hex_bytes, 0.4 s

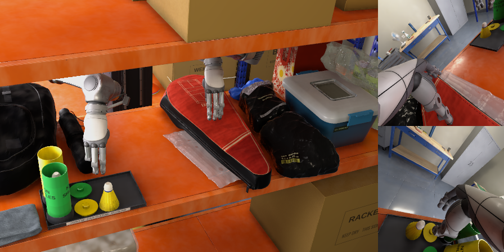R -217 889 1122, 0 100 -7, 3 -7 -100, 50, tips 13 17 134, 25 83 136, 6 84 136, -11 43 71. L 117 877 1454, 0 100 0, -15 0 99, 104, tips 9 10 133, 25 -112 135, 6 -113 135, -11 -113 131. Base. Camera 1064, 3 55 83, 100 -5 0

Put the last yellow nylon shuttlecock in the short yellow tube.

8AB788A69800800800840800800800800800800800800800800800800800800800800800800000800800800800800800800800800800800800800800800
